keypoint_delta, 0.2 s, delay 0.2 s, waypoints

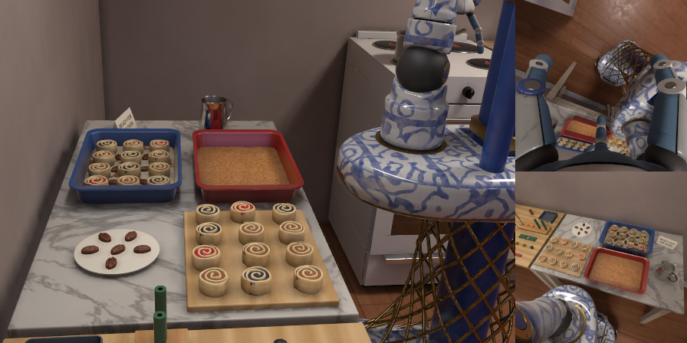R 544 341 1644, 0 100 0, 14 0 -99, 142, tips 0 -82 147, 71 41 147, -71 41 147. Base. Camera 631, 2 41 91, 100 -5 0

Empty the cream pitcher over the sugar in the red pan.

R421509501459498469520500528t500514500i488493500m512493500 B500500500
